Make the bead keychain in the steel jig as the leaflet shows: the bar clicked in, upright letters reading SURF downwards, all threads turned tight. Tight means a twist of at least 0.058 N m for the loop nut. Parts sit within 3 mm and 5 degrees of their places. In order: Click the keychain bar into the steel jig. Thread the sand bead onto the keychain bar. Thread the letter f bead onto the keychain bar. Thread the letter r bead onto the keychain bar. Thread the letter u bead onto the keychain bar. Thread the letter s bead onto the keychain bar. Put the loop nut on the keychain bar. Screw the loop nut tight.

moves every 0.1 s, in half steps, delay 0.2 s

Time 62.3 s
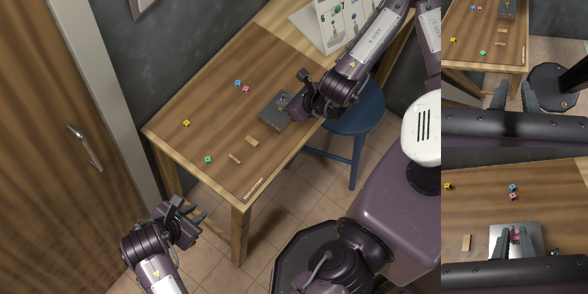C566 R540819430447572545565500576016e611727452 L486800344546570554576500435022e500753247

hold
hold
hold
hold
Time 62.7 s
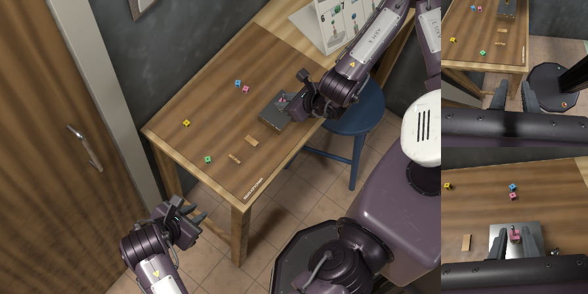C566 R540819430447572545565500576024e611727452 L486800344546570554576500435022e500753247

hold
R516486488500500500507
R524476472498496501500
R512476452498486501500
R493484436501478502500
R470498432501470502500
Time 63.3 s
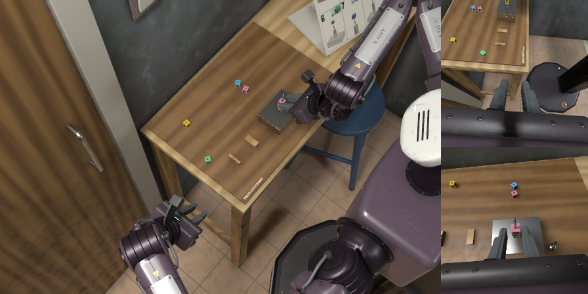C566 R542815424444572542561501579026e611725451 L486800344546570554576500435022e500753247

R453512433500466503500e482512499
R445516439501464504500e488514501
R440516445501462504500e494514502
R436514450500462503500
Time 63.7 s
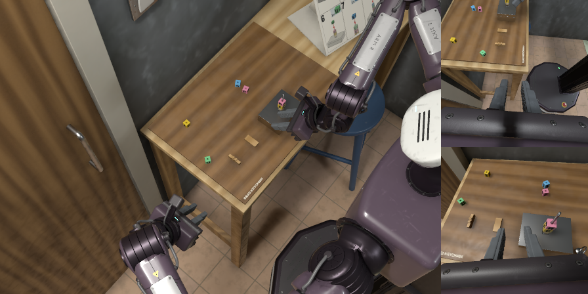C566 R533817410435571528539500592031e605727450 L485800344546570554576500435022e500753247

R431512456500462503500
R424512464501464504500
R420514472499464506500
R418514476499462506500e484536502
